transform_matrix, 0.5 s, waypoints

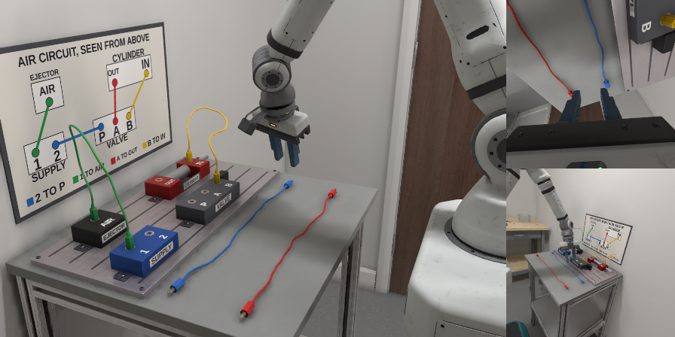R 483 -154 119, 0 -39 -92, 96 -24 11, 32. Base. Camera 110 782 495, 41 -84 -37, -90 -43 -1
matrix: 0.267 0.964 0.005 0.483 0.888 -0.244 -0.389 -0.154 -0.374 0.108 -0.921 0.119; gripper: 0.032
base: 0.000 0.000 0.000

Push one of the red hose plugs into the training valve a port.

matrix: 0.079 0.996 -0.049 0.411 0.728 -0.091 -0.680 -0.233 -0.681 0.018 -0.732 0.089
